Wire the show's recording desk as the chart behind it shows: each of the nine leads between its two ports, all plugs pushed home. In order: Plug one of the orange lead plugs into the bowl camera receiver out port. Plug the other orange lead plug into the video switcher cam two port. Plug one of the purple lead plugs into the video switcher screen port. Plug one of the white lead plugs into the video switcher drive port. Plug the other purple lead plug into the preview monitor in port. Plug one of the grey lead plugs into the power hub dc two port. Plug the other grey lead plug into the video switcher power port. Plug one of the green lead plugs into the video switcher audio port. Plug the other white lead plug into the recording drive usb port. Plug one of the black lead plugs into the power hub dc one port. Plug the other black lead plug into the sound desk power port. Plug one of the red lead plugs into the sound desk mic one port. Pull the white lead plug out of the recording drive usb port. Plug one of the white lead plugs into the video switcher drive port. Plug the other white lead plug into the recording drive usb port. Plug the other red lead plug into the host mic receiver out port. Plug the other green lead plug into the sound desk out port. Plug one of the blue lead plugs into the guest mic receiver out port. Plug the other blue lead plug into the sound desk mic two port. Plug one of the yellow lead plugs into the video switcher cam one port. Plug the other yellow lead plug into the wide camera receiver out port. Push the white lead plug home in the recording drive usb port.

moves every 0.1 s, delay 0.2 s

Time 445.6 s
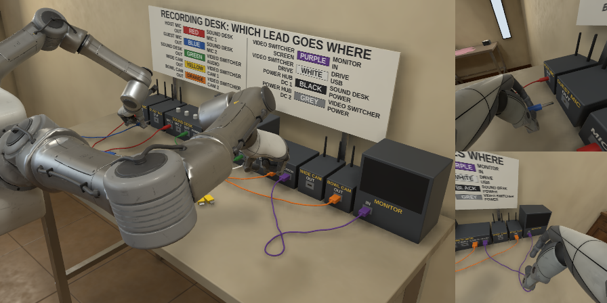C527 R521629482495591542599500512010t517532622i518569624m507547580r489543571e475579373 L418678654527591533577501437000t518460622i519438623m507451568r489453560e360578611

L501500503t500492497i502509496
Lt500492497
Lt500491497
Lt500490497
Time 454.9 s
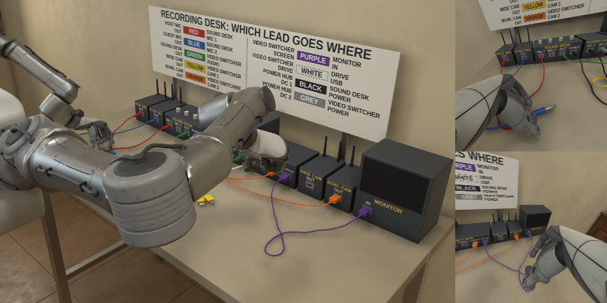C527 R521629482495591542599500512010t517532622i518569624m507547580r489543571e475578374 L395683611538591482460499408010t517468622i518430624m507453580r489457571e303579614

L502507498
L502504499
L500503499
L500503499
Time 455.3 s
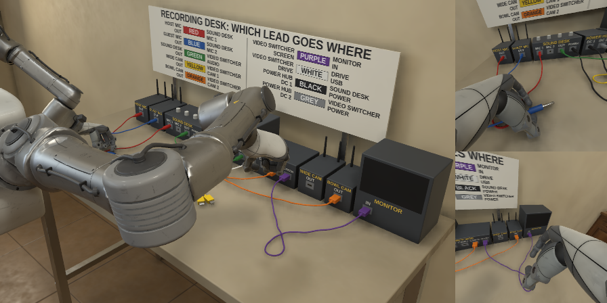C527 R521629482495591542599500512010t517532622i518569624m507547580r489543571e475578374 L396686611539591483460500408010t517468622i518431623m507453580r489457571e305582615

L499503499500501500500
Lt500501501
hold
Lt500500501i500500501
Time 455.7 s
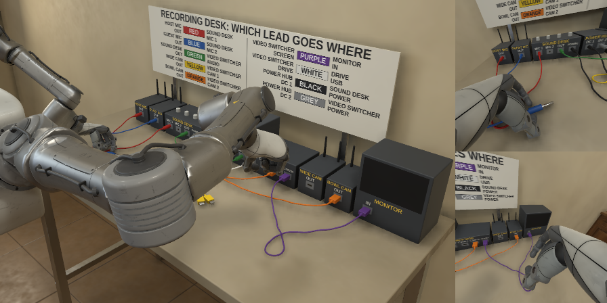C527 R521629482495591542599500512010t517532622i518569624m507547580r489543571e475578374 L396686611539591483459500409009t517468622i518431623m507453580r489457571e305582615

Lt500496501i500504501
hold
Li500504501
Lt501496500i501504500
Lt501496500i501504500
Li500504500
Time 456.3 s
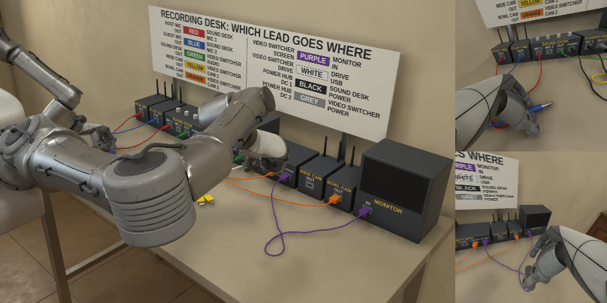C527 R521629482495591542599500512010t517532622i518569624m507547580r489543571e475578374 L396686611539591483459500409003t517464622i519435623m507453579r489457571e305582615

Lt500497499i500503499
Lt501489496i502510495m500500498r500500497
Lt501482492i503517490m500500496
Lt502481492i503518490r500500497
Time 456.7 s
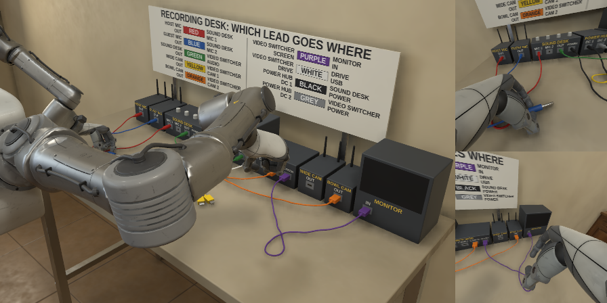C527 R521629482495591542599500512010t517532622i518569624m507547580r489543571e475578374 L396686611539591483459500409001t518462622i519437623m507453579r489457571e306582615

L499501500t501482493m500500497r500500497
Lt502482493m500500497r500500497
Lt502482493m500500497r500500497
Lt502482493m500500497r500499497
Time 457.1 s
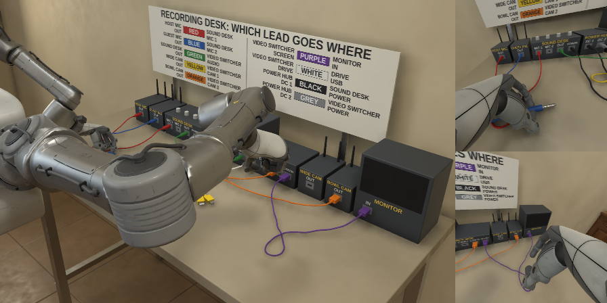C527 R521629482495591542599500512010t517532622i518569624m507547580r489543571e475578374 L396687611539591482459500409000t518461621i521439622m507453575r489456567e306582615

L499500500t502482493m500500497r500499497
L499493500t502482493m500500497r500499497
L498485500t502482493m500499497
L498473500t502484494i502515492r500499498
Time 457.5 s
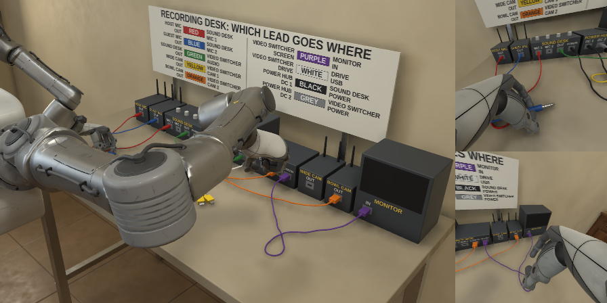C527 R521629482495591542599500512010t517532622i518569624m507547580r489543571e475578374 L396686611539591482459500409000t518461621i520439622m507453571r489456563e305582615

L501465500500498500500t501490497i500510496m500499498
L507462502499492500500t501492498i499508497m500499498r500499499
L514463503499484500500t502490496i498510495r500499499e516480498
L522468505498477501500t502487495i502512493m500499500
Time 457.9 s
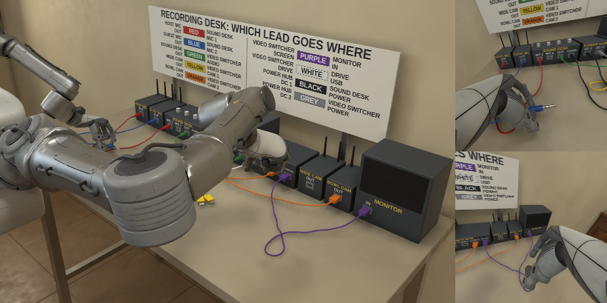C527 R521629482495591542599500512010t517532622i518569624m507547580r489543571e475578374 L397675611539591484462500408000t518461622i521438623m507452568r489454561e302574612

L527473506498473502500t502485494i502514492
L529476507498471502500t502483493i503516491
L529478506498471502500t503482492i504517490
L528482506499471501500t503482492e559492499
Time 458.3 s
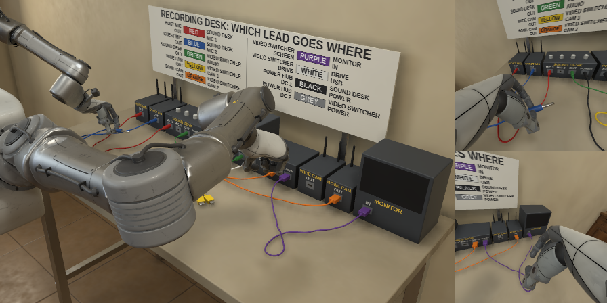C527 R521629482495591542599500512010t517532622i518569624m507547580r489543571e475578374 L406662614542591495494497400000t518460621i519438623m507451568r489454560e317568613

L528489506499470501500t503481492i504519490
L528498507498470501500t503481492
L528507507498470501500
L527515507498470501500
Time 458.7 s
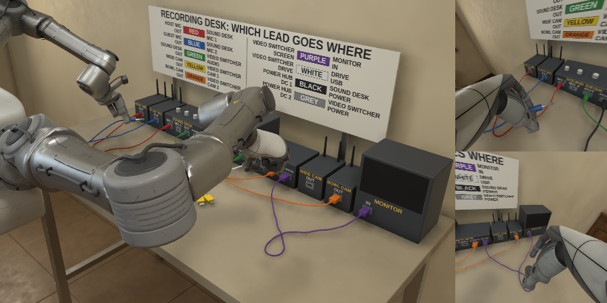C527 R521629482495591542599500512010t517532622i518569624m507547580r489543571e475578374 L418656617539591509536494407000t518460621i519439623m507451568r489454560e340567613

L527521507498471500500t503481492
L527526509499474500500t503481492
L526528512499478500500t503481492
L523528516500487499500t503480491
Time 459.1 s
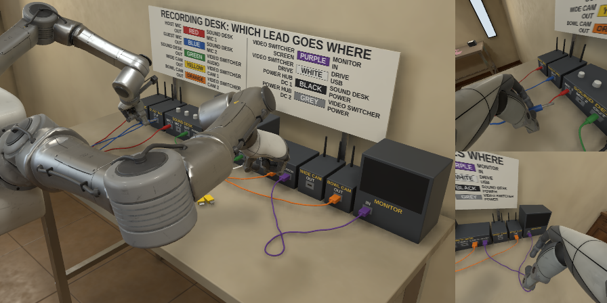C527 R521629482495591542599500512010t517532622i518569624m507547580r489543571e475578374 L430663621532592521571492430000t518460622i519439623m507451568r489454560e362577610

L519525518500495499500t503480491
L514519516t503481492
L511512513t503481492
L507506509t503481492
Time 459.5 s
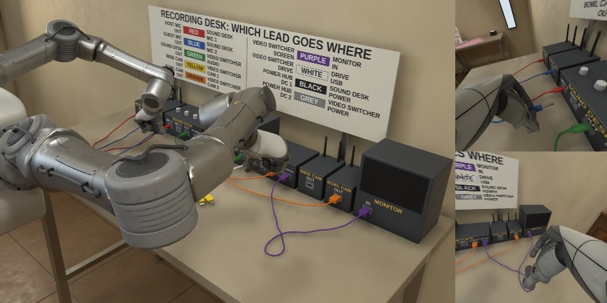C527 R521629482495591542599500512010t517532622i518569624m507547580r489543571e475579373 L439675628527593525582492443000t518460622i519439623m507451568r489454560e372588607

L505503507t503481492
L503502505t502485494i503514492
L501501503t501491497i501508496m500500499
L500500501t501492497
